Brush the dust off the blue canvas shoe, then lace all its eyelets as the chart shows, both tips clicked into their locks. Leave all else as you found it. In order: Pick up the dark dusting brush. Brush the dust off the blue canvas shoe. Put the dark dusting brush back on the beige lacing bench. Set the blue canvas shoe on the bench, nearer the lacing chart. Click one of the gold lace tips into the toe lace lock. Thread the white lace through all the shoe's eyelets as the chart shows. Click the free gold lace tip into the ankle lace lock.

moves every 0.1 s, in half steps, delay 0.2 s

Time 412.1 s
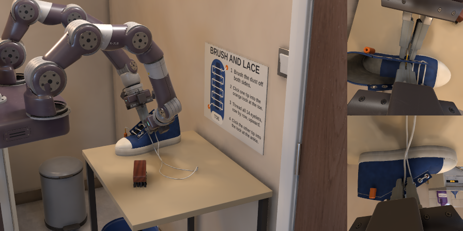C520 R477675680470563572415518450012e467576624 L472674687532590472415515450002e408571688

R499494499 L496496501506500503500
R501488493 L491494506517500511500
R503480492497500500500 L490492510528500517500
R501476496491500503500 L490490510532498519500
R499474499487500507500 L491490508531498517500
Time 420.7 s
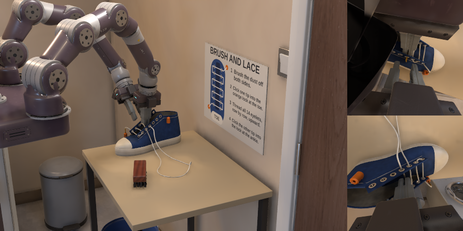C520 R470673690490599510414496449002e447564648 L463672700540577450417506444026e403574704

hold
hold
L504506490508504503484
R499498499 L509512483516508504500
L509512483513508504500
L504510487506504503500
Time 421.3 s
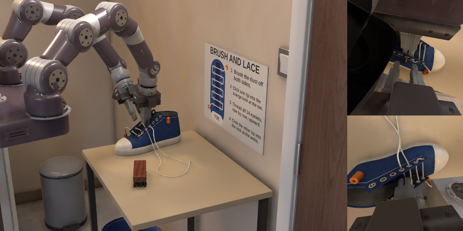C520 R470673691490599511414497449002e447564648 L463672700539578451417506445021e404574703

L501506493
hold
L499498499
L499498499501500499491
hold
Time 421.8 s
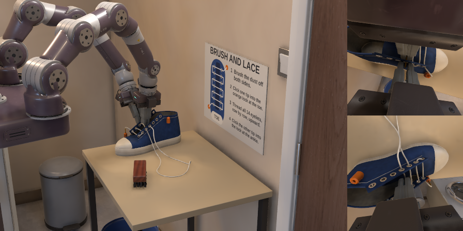C520 R470673691490599511414497449002e447564648 L465675697535582454415508449009e406574701

hold
hold
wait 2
R499498499500500500510
R499498499500500500507
hold
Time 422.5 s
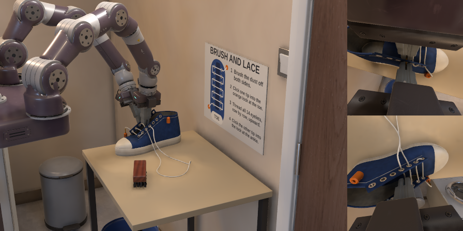C520 R470673690490599511414497449002e447564648 L465675697535582455415508449002e406574701

hold
R500492497 L496498501
R499480496 L491498508501500501500
R499470496 L490500513503498503500
R500468497 L489500514503498503500
